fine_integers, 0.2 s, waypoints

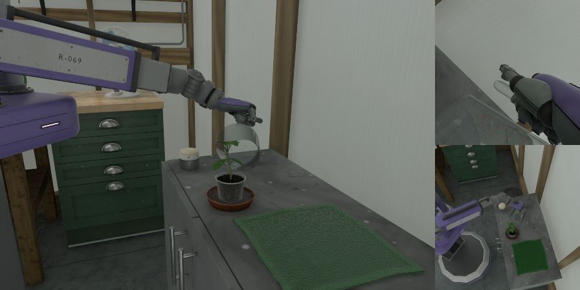R 432 542 925, 45 -14 -88, 79 52 33, 0, tips 64 96 80, 21 30 62, 5 27 57, -11 24 49, -27 33 63. Camera 738 -324 1183, -41 86 -30, 90 43 0
43198,54194,92500,13376,22954,1532,0,6444,9579,7955,2124,3047,6203,541,2722,5710,-1086,2448,4901,-2658,3291,6315

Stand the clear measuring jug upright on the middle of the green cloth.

43167,54382,92609,13250,22896,1249,0,6372,9598,7955,2146,3134,5999,538,2931,5547,-1093,2591,4738,-2730,3340,6174
